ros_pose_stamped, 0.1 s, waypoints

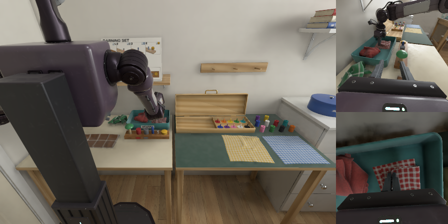R 614 -235 825, 21 -1 -98, -6 -100 0, 2. L 430 82 949, 20 -92 -34, -98 -19 -6, 44. Base. Camera -483 -365 1482, 88 3 -48, 2 -100 -2
right_pose: {position: {x: 0.6138, y: -0.2352, z: 0.8247}, orientation: {x: 0.994, y: -0.029, z: 0.104, w: 0.003}}
right_gripper: {position: 0.0018}
left_pose: {position: {x: 0.4302, y: 0.0823, z: 0.9487}, orientation: {x: 0.620, y: -0.534, z: 0.460, w: 0.345}}
left_gripper: {position: 0.0445}
base: {forward: 0.0000, left: 0.0000, turn_left: 0.000}

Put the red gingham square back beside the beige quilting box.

right_pose: {position: {x: 0.6131, y: -0.2351, z: 0.8356}, orientation: {x: 0.994, y: -0.029, z: 0.103, w: 0.002}}
right_gripper: {position: 0.0015}
left_pose: {position: {x: 0.4298, y: 0.0819, z: 0.9489}, orientation: {x: 0.621, y: -0.536, z: 0.457, w: 0.344}}
left_gripper: {position: 0.0437}
base: {forward: 0.0004, left: 0.0001, turn_left: 0.000}
